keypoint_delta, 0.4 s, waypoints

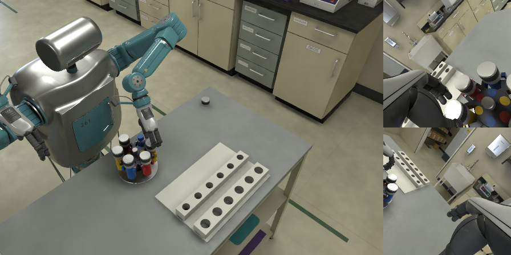R -463 694 626, 0 100 0, 82 0 -57, 96, tips 15 -12 123, 21 106 124, 4 106 125. L -149 865 808, 1 100 0, -58 1 82, 41, tips 15 -18 124, 21 -75 125, 4 -75 125. Base. Camera 1016, 0 70 71, 100 -1 0

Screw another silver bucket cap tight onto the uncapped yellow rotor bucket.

R500500500t500500500i500500500 L501499498477499457520499548t500501500i500500500m500500500 B500500500
